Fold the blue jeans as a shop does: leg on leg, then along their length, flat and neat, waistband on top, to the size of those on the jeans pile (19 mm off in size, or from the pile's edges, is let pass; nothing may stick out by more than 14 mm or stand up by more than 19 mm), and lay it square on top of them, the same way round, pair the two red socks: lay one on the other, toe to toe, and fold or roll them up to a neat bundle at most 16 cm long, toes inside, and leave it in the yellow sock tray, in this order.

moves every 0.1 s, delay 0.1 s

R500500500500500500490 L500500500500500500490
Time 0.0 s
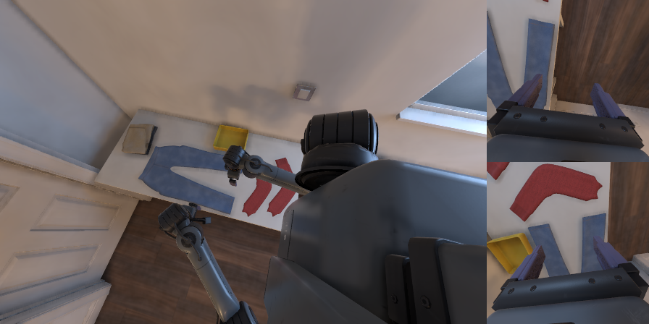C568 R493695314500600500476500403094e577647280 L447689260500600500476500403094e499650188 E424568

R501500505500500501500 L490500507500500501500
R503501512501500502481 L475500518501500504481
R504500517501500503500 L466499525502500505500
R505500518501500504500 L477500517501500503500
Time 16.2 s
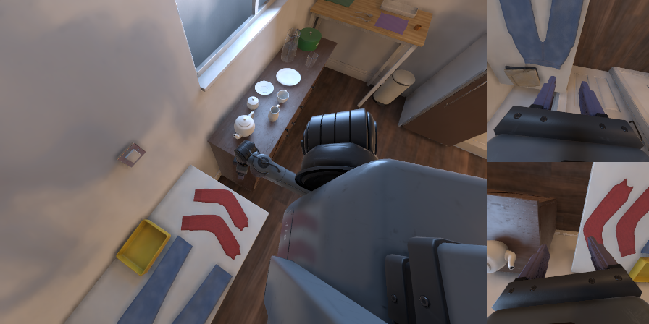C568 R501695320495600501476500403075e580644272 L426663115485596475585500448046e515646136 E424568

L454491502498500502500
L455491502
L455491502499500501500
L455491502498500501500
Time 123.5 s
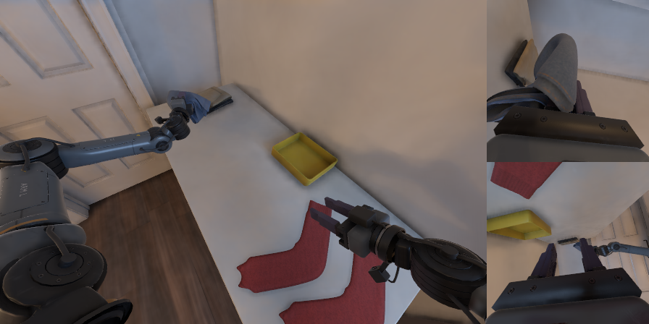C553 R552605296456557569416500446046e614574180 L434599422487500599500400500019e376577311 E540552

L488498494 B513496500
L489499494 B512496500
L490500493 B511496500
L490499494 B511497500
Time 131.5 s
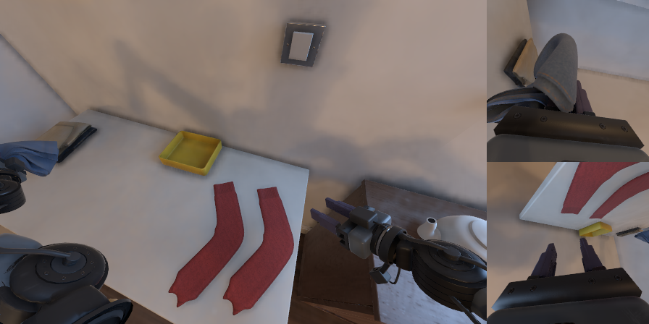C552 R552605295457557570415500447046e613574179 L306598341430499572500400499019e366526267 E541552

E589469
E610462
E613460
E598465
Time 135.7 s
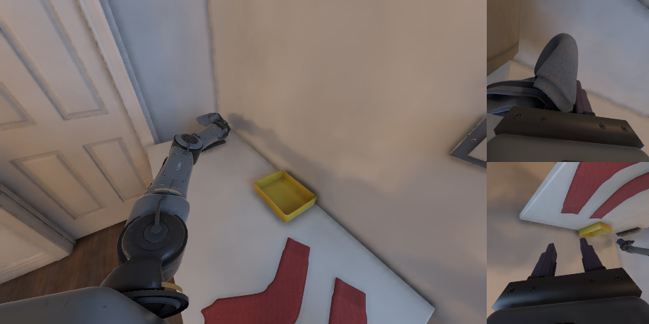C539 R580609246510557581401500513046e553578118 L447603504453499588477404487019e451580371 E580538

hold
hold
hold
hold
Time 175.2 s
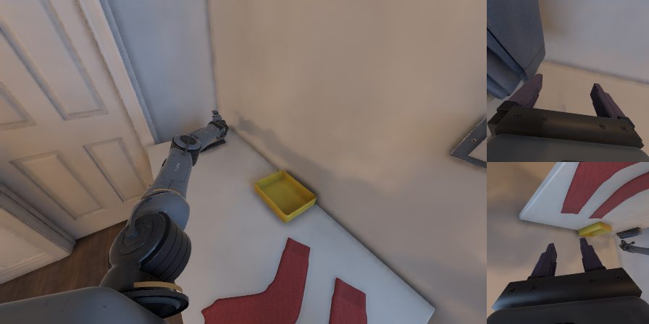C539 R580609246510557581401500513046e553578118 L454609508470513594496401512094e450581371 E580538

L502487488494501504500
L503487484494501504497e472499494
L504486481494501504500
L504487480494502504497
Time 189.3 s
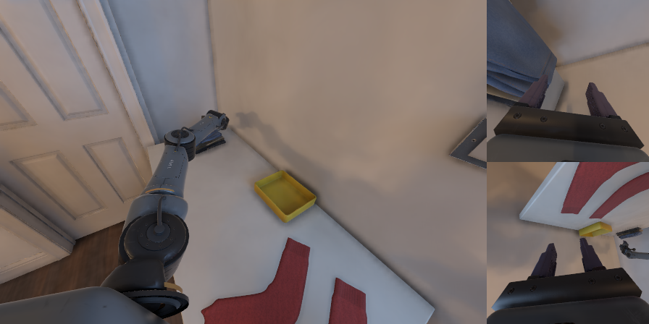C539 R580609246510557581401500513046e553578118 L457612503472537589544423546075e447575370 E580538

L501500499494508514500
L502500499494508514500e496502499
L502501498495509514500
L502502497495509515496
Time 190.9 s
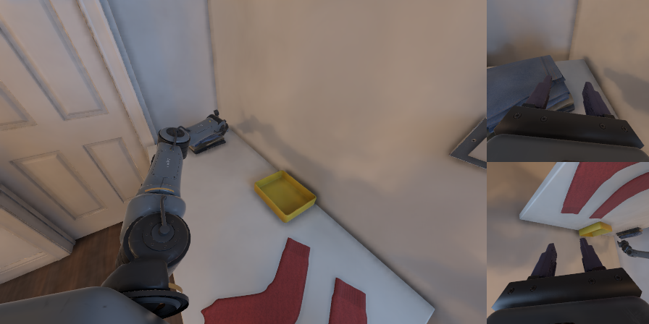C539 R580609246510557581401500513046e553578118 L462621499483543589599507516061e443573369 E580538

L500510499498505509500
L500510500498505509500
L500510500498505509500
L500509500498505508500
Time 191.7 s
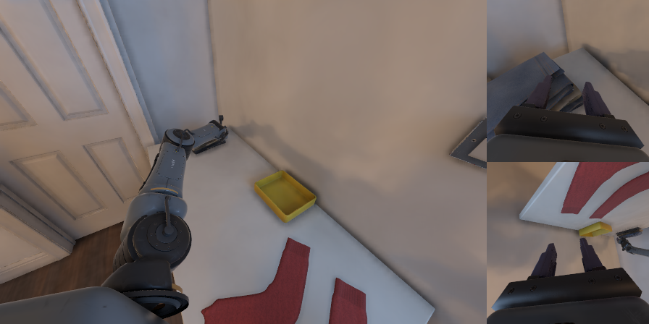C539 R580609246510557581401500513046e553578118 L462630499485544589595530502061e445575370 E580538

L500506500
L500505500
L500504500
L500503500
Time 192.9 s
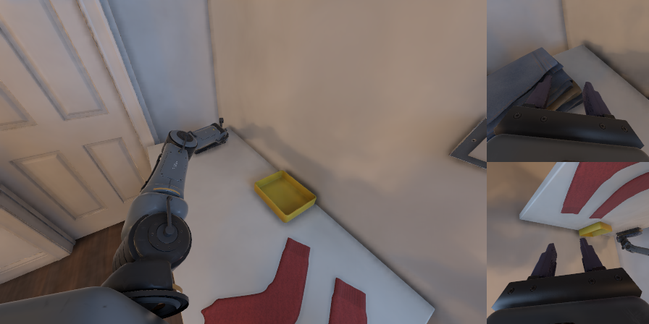C539 R580609246510557581401500513046e553578118 L462633499485544589595530502061e447576370 E580538

L501501501
L502500501
L502499502
L502500502
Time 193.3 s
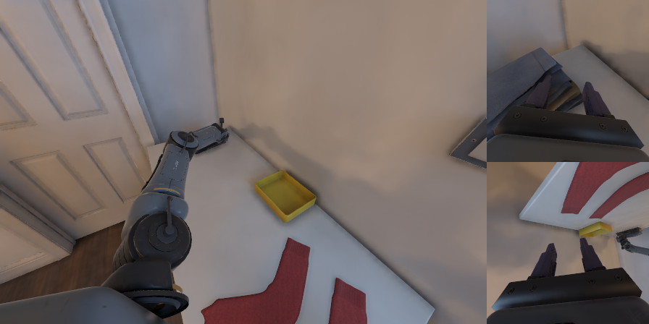C539 R580609246510557581401500513046e553578118 L463633499485544589595530502061e448577370 E580538

L502500502
L503500502
L503500502
L503500502
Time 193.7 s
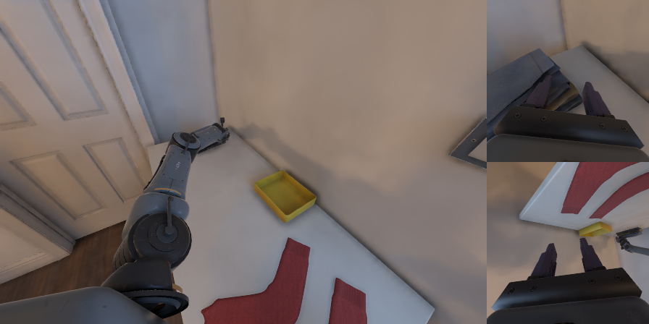C539 R580609246510557581401500513046e553578118 L464633500485544589595530502061e449578371 E580538

L503500502
L503500503
L503501503
hold
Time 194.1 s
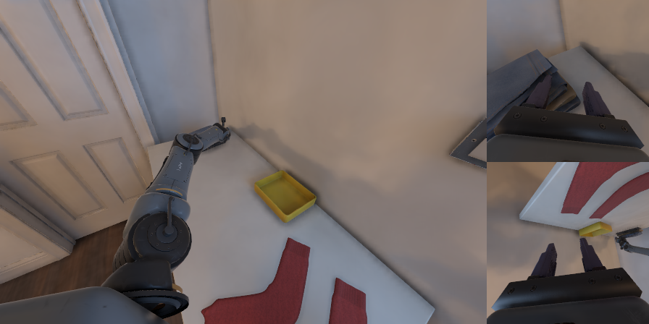C539 R580609246510557581401500513046e553578118 L465633501485544589595530502061e452580371 E580538

L501500500
hold
hold
L501493500500499499500
L501486499501499497500
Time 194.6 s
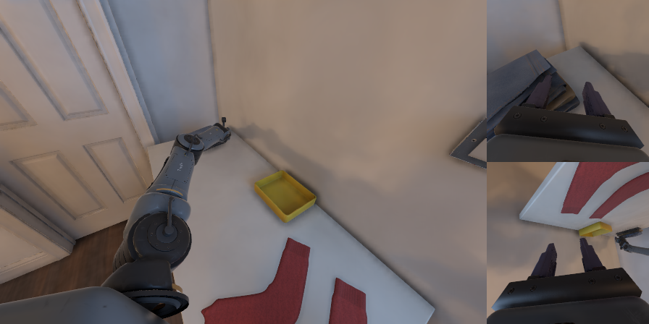C539 R580609246510557581401500513046e553578118 L465633501484544589595530502061e452580371 E580538

L500484499501498496500
L498485500501498496500
L499485500501498496500
L498486499501497495500
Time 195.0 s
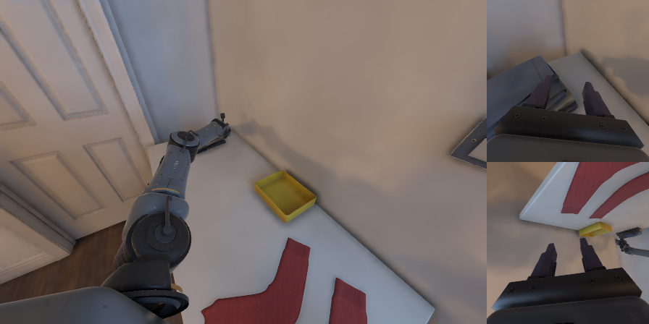C539 R580609246510557581401500513046e553578118 L465626501485543589597524505061e449577371 E580538

L498487499502495491500
L495486499505492487503
L492487499506490486500
L490487499506490485505
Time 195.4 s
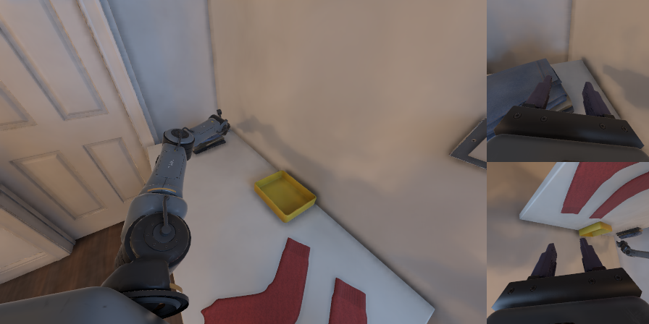C539 R580609246510557581401500513046e553578118 L464620500483541589598508516061e446575370 E580538

L487486499507491485500
L485486499507491485506
L483487499506491485500
L483489499507491486500
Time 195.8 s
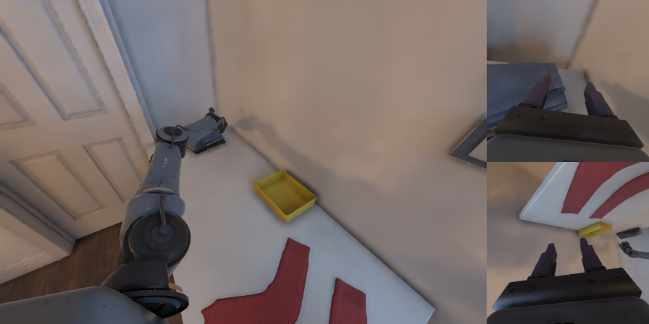C539 R580609246510557581401500513046e553578118 L458614500478537591594483529067e441572369 E580538

L482490499507491486500
L483492499507492485503e488501497
L483494499508492485500
L484497499508492486503
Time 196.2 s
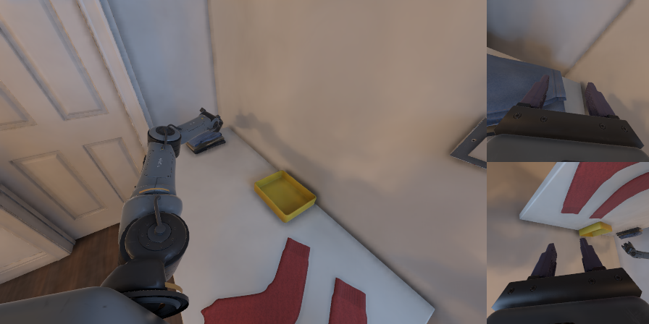C539 R580609246510557581401500513046e553578118 L450610500474532591583458538070e436571368 E580538

L484498500507492487500
L486500501507492487503
L485500502508492487500
L484500502508493487503
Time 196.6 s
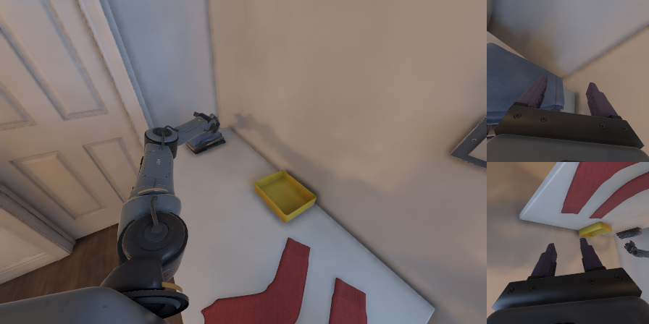C539 R580609246510557581401500513046e553578118 L443609500469527591567438541076e434572367 E580538

L483500502507493487500
L482500502507493487503
L483500503508493488500
L483500503509493488503
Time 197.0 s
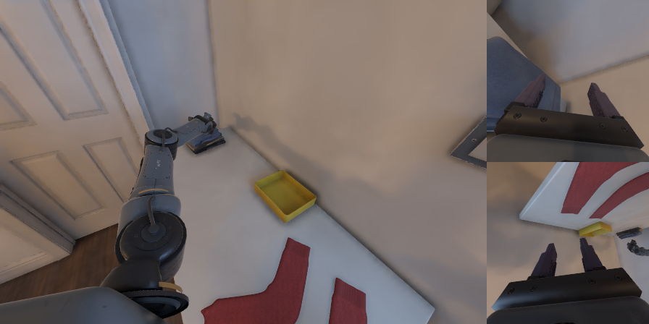C539 R580609246510557581401500513046e553578118 L435609501464523590548421539082e433573367 E580538

L484500503509493488500
L483499503508494488503
L484499503508494488500
L485500502509494487503
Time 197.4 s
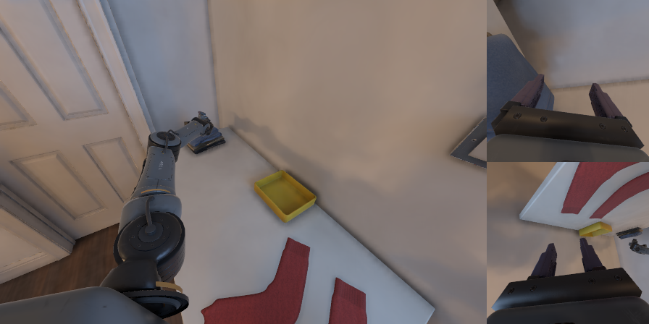C539 R580609246510557581401500513046e553578118 L427609502459519589528409532088e435576367 E580538

L488500501510494487500
L489500501509494488503
L491500501509494489500
L493500500509494489500
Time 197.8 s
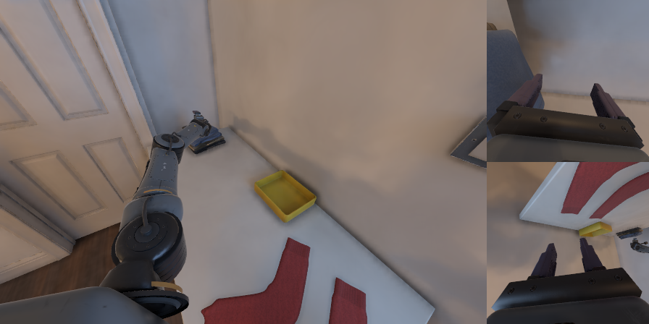C539 R580609246510557581401500513046e553578118 L422609503454514587507402519094e437578368 E580538

L495503499506496492500
L495507499503498496500
L495509499502499497500
L497509499501498497500
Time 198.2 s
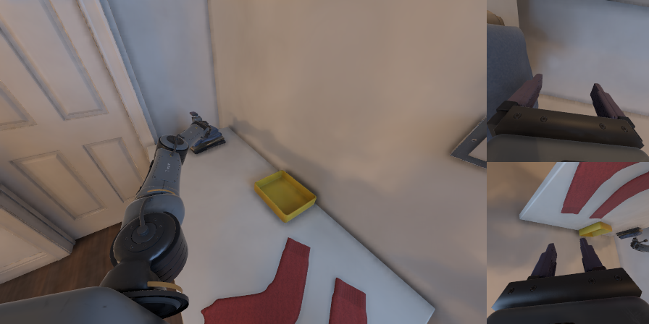C539 R580609246510557581401500513046e553578118 L419611503450512586496401511094e439580369 E580538

L498508499
L499506499
L497505499500499500500
L497505499
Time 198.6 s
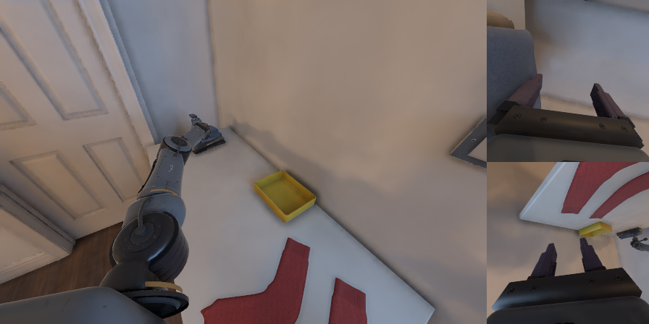C539 R580609246510557581401500513046e553578118 L418614502449512585493401510094e441581369 E580538

L499504499
L498503499500499500500
L498502499
L499501500
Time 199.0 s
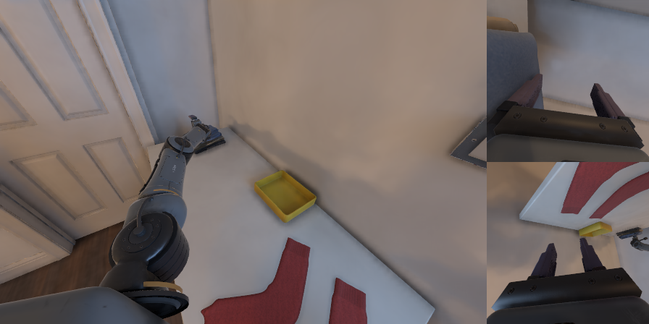C539 R580609246510557581401500513046e553578118 L418615502448512585493401510094e443582369 E580538

Le498502499
hold
hold
L498501499
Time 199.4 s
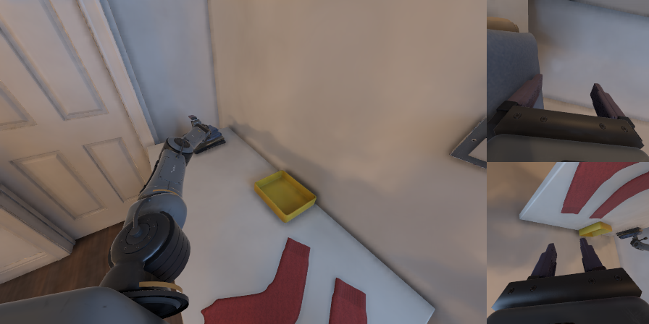C539 R580609246510557581401500513046e553578118 L417616502448512585493401510094e443582369 E580538

L496502498500498500500
L494502497
L495501497500498500500
L492501496500498501500
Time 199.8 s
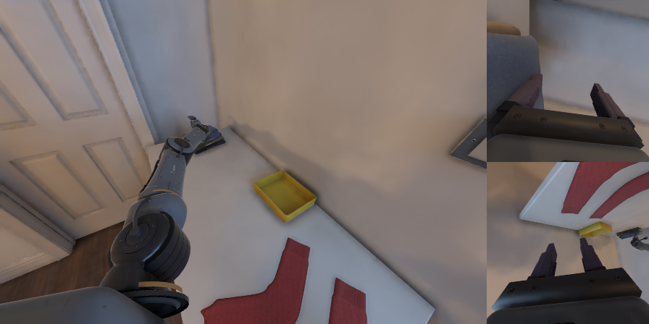C539 R580609246510557581401500513046e553578118 L416616501446512584492401510094e443583369 E580538

L494501496500499501500
L493502496500498500500
L493502497500498500500
L494501497500498500500
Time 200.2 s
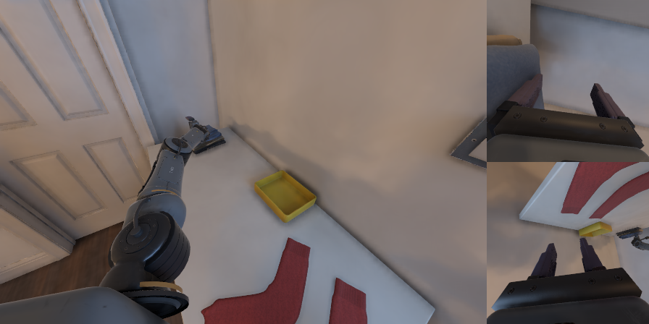C539 R580609246510557581401500513046e553578118 L413617500444512582492401509094e441582369 E580538

L493501496
L494502497500499501500
L494503497500499501500
L496503497500499500500
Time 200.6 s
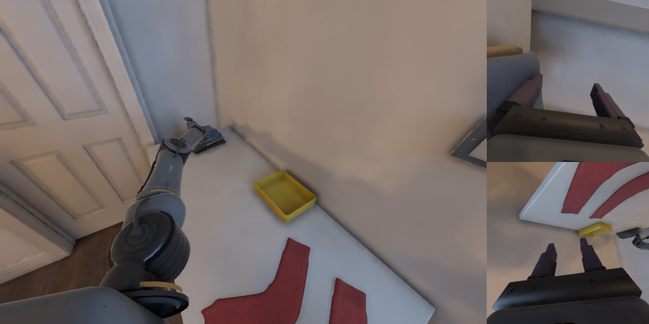C539 R580609246510557581401500513046e553578118 L410617498442512581492401509094e440583369 E580538

L495502497
L495502498499499501500
L494503497499498501500
L496502497
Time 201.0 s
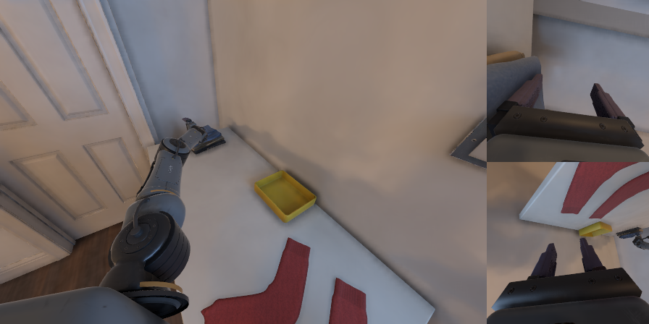C539 R580609246510557581401500513046e553578118 L408618497441512580492401510094e440583368 E580538

L495502497500499500500
L494502497
L495502496
L495502496
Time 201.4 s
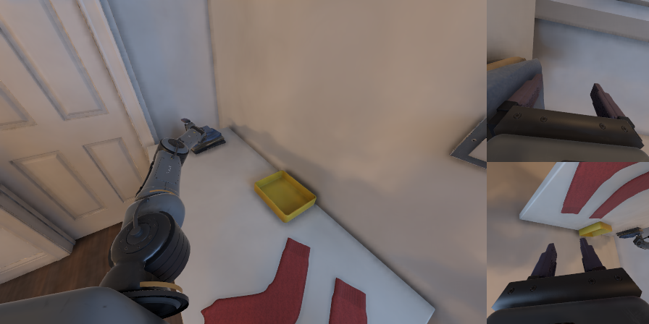C539 R580609246510557581401500513046e553578118 L406619496440513579492401509094e439583368 E580538

L494501496500499501500
L494501496
L495501496
L495501497500499500500
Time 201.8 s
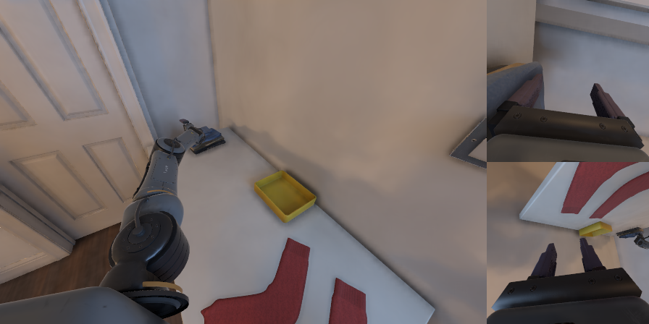C539 R580609246510557581401500513046e553578118 L404619495439512578492401509094e436582367 E580538

L496501498
hold
hold
hold
L500498498
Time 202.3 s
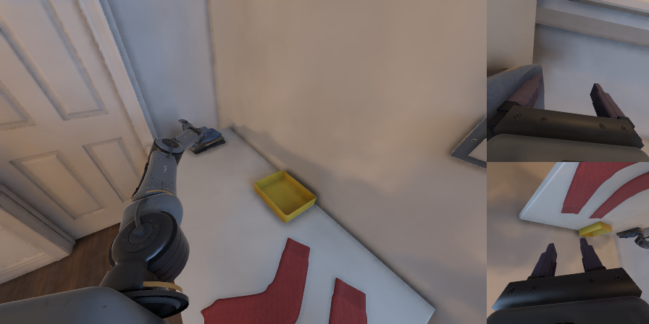C539 R580609246510557581401500513046e553578118 L403619494438512578492401509093e435582367 E580538

L500494498
L500489498499500501500
L501485498
L501483499
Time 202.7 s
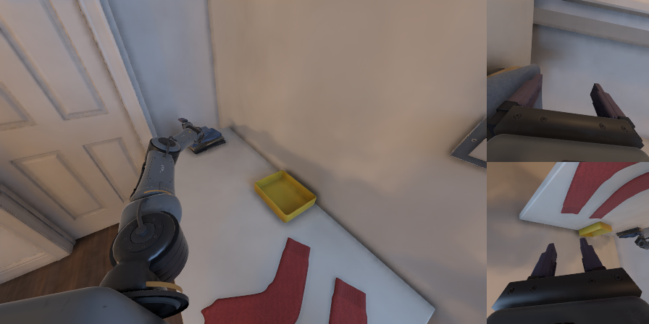C539 R580609246510557581401500513046e553578118 L403616494438513577492401510094e432580366 E580538

L502483498499501501496
L504485495496502502500
L505487492493504503492
L509487488492505504500
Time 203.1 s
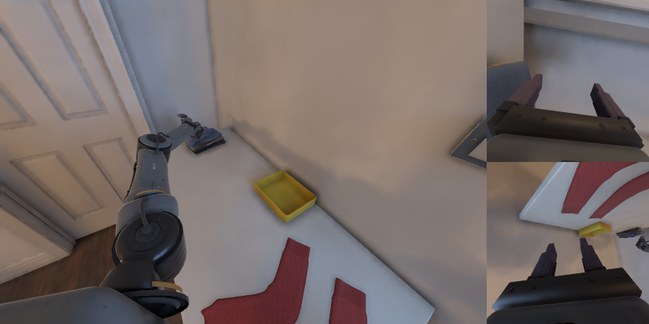C539 R580609246510557581401500513046e553578118 L404609492439514578494401513094e426576364 E580538

L513487485492505505497
L517487482492505505500
L519488479492504504496
L520488477492505504500
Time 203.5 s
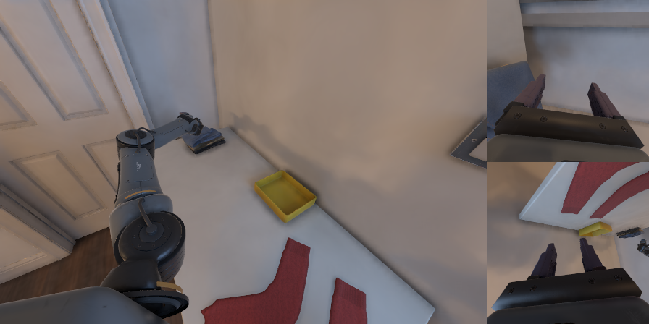C539 R580609246510557581401500513046e553578118 L410603485444520580502403526083e417569359 E580538

L521488477492505505496
L520490478492505505500e487500491
L521491479492505504495
L522492479491507505500
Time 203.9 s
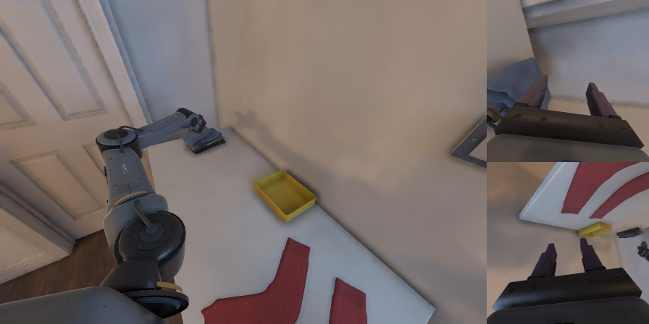C539 R580609246510557581401500513046e553578118 L419598475449526582512408537075e410567354 E580538

L523492480490508506495
L524492481489508506500
L526493482489509506495
L528493482490510506500
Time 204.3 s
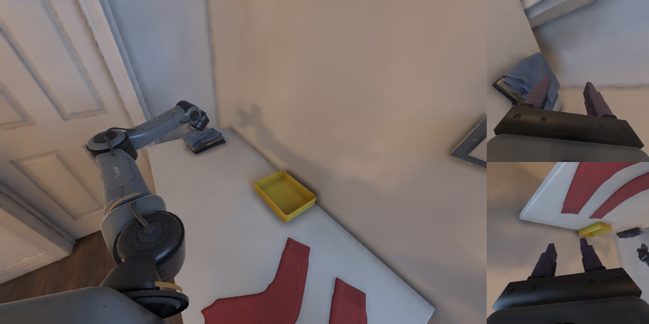C539 R580609246510557581401500513046e553578118 L429593466456534583524416548065e407567351 E580538

L530494482490510506495
L532494482490509507500
L533494482490510507495
L535495482490510507500e513483506
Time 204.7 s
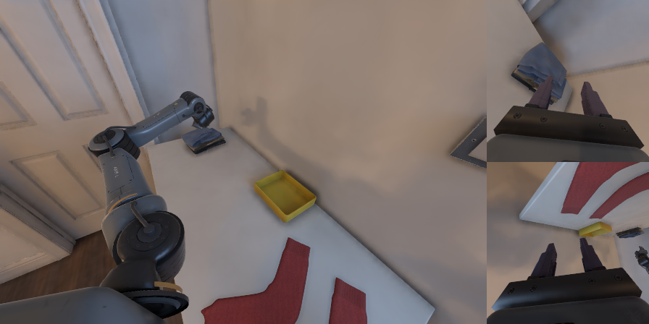C539 R580609246510557581401500513046e553578118 L442590458465543583541427555055e409566353 E580538

L532496483491509506500e514476505
L520499490494506504500e510486504
L507500497
hold
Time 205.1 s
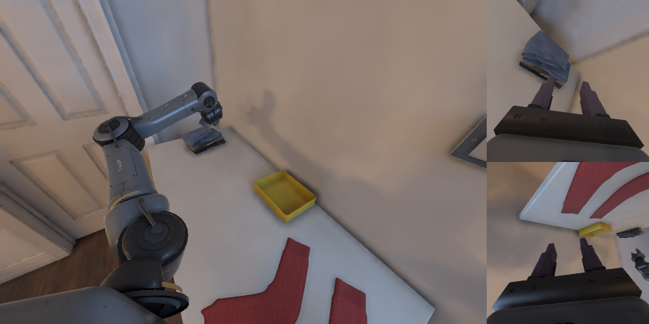C539 R580609246510557581401500513046e553578118 L455588451472550582554438556050e414559355 E580538

hold
L499504512504498496505e500495499
L499507524508497493510e501493499
L498507528509497492500
